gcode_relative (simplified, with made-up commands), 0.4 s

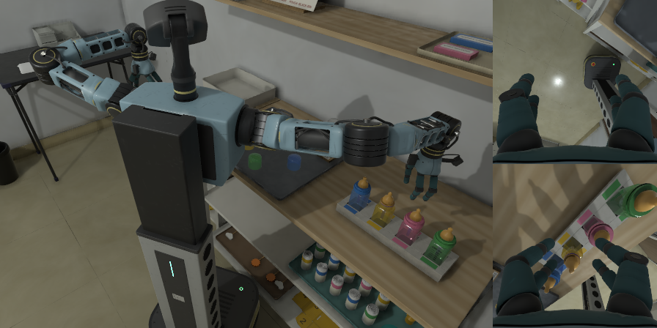R 210 -675 194, 0 0 -100, -97 -24 0, 56, tips 18 -36 131, 19 37 131, -19 36 131, -19 -36 131. L 329 341 289, 0 0 -100, 0 -100 0, 112, tips 19 66 131, 19 -66 131, -19 -66 131, -19 66 131. Base. Camera -681 -446 893, 73 27 -62, 34 -94 0

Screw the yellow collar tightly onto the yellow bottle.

T1 G91 G1 X48.2 Y51.0 Z-13.1 A-0.2 B0.3 C16.8 S56.6
T2 G91 G1 X0.3 Y0.1 Z-0.1
